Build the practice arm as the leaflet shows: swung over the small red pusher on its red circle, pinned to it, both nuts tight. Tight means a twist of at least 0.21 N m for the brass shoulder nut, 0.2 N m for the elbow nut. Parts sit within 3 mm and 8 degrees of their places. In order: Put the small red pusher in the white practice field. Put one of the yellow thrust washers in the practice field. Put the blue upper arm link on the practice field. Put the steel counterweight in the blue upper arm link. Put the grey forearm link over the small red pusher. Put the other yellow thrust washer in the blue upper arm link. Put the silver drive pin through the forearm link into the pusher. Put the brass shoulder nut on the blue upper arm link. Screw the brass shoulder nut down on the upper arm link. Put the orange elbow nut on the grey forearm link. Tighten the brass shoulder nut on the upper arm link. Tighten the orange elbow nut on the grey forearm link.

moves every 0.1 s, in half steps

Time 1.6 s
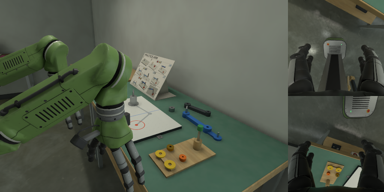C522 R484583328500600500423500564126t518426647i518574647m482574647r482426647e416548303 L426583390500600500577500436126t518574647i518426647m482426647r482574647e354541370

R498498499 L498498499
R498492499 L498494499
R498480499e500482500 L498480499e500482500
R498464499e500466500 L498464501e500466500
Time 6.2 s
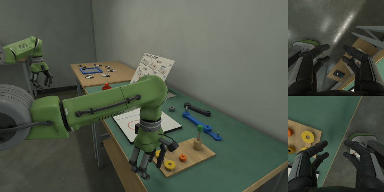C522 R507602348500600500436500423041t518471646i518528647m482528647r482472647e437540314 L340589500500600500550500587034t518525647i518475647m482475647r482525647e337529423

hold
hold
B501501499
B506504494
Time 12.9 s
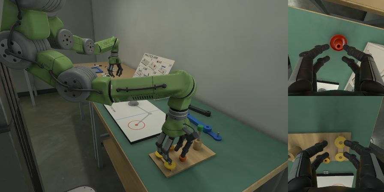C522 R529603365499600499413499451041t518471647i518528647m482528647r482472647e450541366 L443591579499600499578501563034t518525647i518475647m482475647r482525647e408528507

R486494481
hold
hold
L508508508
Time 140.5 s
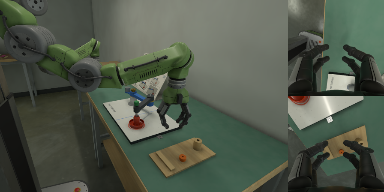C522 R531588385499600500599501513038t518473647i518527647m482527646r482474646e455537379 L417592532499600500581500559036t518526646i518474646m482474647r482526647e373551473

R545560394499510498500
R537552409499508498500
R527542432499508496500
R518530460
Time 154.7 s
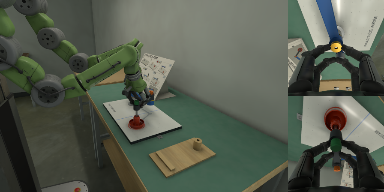C522 R498585433519593533413500550019t518483647i518519647m482515646r482486646e419553382 L484587491493598519406500466023t519519646i518481646m482494642r482506642e414546471

Ri500459477m500465479r500534479 L506498500500586500500t500487495i500521492m500506497r500494497
L508498500500606500500t500488496i500520492m500505498r500495498
L510498497500614500500t500489496i500519493m500504498r500496498
L509498495500614500500
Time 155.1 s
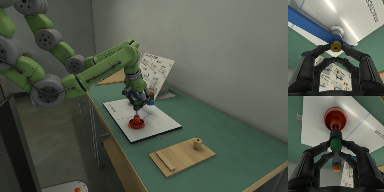C522 R498585433519593533413500550019t518483647i518518647m482515646r482486646e419553382 L487587491508598518408500540023t519519646i518480646m482494642r482506642e409549471

L508498492500616500500t500490497i500518494m500503499r500497499
L506498490500616500500i500517494
L503500487499616498500t500490497m500502499r500498499
L500500485499616498500t500491497i500516494
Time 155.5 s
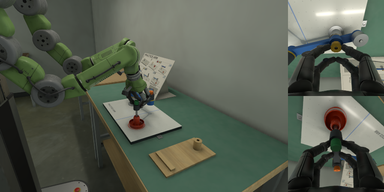C522 R498585433519593533413500550019t518483647i518518647m482515646r482486646e419553382 L489587489520598506470500595023t519519646i518480647m482493642r482506642e405550472

L498500486500618500500t500492497i501514495m500501500r500500499
L496500485500618500500t500493497i501513495m500499500r500501500
L492500486500616500500i501512496
L489500489500616500500t500492497i501513495
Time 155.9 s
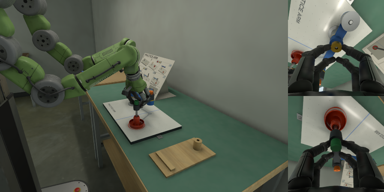C522 R498585433519593533414500550019t518483647i518518647m482515646r482486646e419553382 L489587485517598490553500585023t519520646i518481646m482492642r482508642e406549475

L487500491500614500500t500489496i501516494m500504499r500496499
L485498492500616500500t500487495i501519492m500507497r500493497
L484498494501616502500t500486495i501520492
L483498499501616502500i501519493
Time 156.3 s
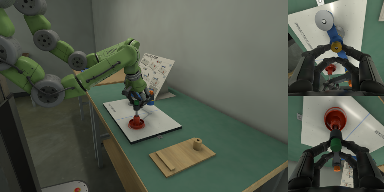C522 R498585433519593533413500550019t518483647i518518647m482515646r482486646e420553382 L486587483503598480599500516023t519520646i518481646m482494642r482506642e410544477

L484498500500616500500t500487495i501518493m500505498r500495498
L484498502500616500500
L485498506500614500500
L486498508500616500500t500488496i501517494m500504498r500496498
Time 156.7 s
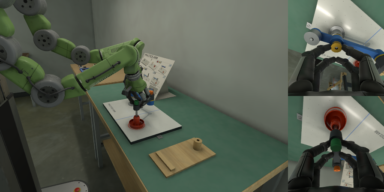C522 R498585433519593533414500550019t518483647i518518647m482515646r482486646e419553382 L483587484487598484578500437023t519520646i518481646m482494642r482506642e415537477

L488498510500616500500
L491498511500614500500t500491497i501513496m500503499r500497499
Re502502499 L493498510500598500500t500497499i500505499m500501500r500499500e507460490
Re502504501 L494498510500576500500t500501500i500500499m500499500r500501500e504460491
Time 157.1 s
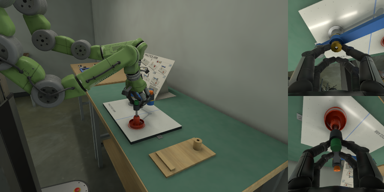C522 R498585433519593533414500550019t518483647i518518647m482515646r482486646e420553382 L481587487480598497512500401024t519521646i518481646m482493643r482507643e418529475

L495500505500542500500t500501500i500499500m500499500r500501500
L496500501t500502500i500498500m500498500r500502500
Lt500502500i500498500m500498500r500503500
L498498499500494500500t500505500i500494500m500491501r500509501
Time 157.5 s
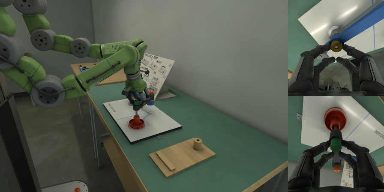C522 R498585433519593533414500550019t518483647i518518647m482515646r482486646e420553382 L481587488480598500501500400029t519524647i518478646m482491643r482509643e417526474

L499496496500470500500t500506500i500494500m500486503r500514503
L500494492500440500500t500503500i500496500m500486503r500514503
L501490489502412499500m500489503r500511503
L503488487500392500500t500499500
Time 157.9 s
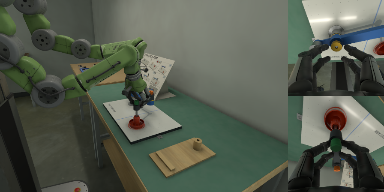C522 R498585433519593533414500550019t518483647i518518647m482515646r482486646e420553382 L482586486482598491548501412038t519528647i518474646m482476646r482524646e417528476

L505490488500382500500m500496501r500504501
L507494490500380500500
L510498493500380500500
L512498497499380498500
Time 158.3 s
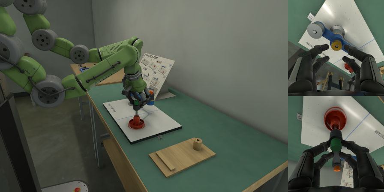C522 R498585433519593533414500550019t518483647i518518647m482515646r482486646e420553382 L485585484496598480598501482038t519527647i518474646m482474647r482527647e414536477

L512498499499380498500
L513498501500380500500
L512498505500380500500
Ri500460478m500465478 L508498508500380500500
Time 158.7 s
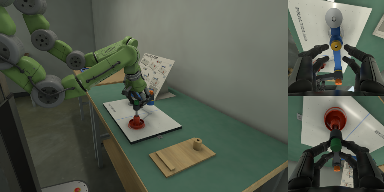C522 R498585433519593533414500550019t518483647i518518647m482515646r482486646e420553382 L488585485513598485576500565038t519527647i518474646m482473647r482527647e408544476

L507500509500380500500
L505500511500380500500
L502498514500380500500
L500498515500380500500
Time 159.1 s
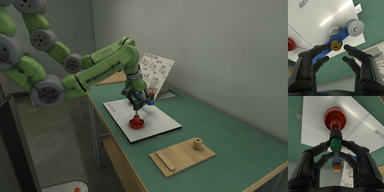C522 R498585433519593533414500550019t518483647i518518647m482515646r482486646e420553382 L489585488520598500498500600038t519527647i518474646m482473647r482527647e405548474

L495498512499380498500
L493498512500380500500
L489498511500380500500
L488498510502380499500
